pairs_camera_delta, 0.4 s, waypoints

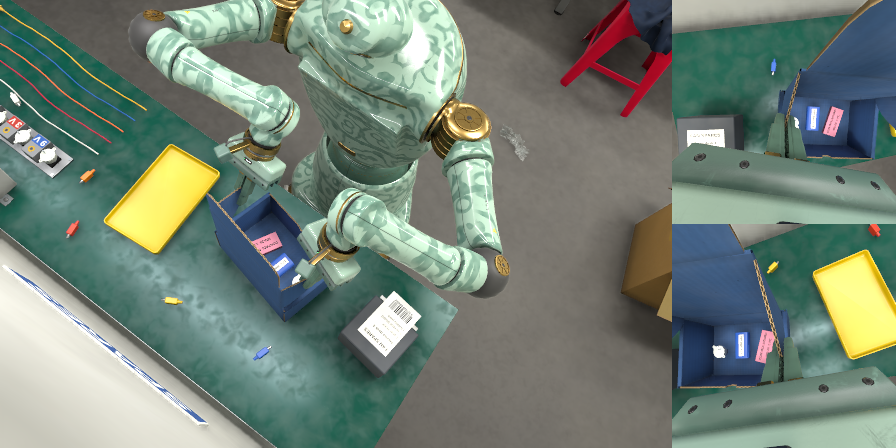R -193 -54 1004, -40 68 62, -77 -61 18, 3. L -51 103 919, -40 54 74, -54 -79 28, 2. Base. Camera 1078, 9 -38 -92

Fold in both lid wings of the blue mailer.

R: position x=+15 y=+9 z=+7 rotation rx=-5.0 ry=+0.4 rz=+11.7 grip=+2 | L: position x=-1 y=-12 z=+12 rotation rx=+0.9 ry=-4.8 rz=-10.3 grip=+1 | base forward=+0 left=+0 turn_left=+0.0
